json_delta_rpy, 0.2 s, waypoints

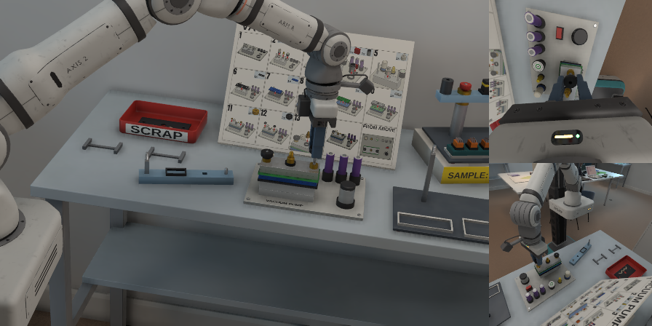R 446 -571 124, 0 -1 -100, -99 -16 0, 24. Base. Camera -1063 -479 863, 89 3 -46, 7 -99 7

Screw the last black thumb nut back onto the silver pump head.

{"arm": {"position": {"x": 0.8, "y": -1.3, "z": -3.2}, "grip": 0.15}}
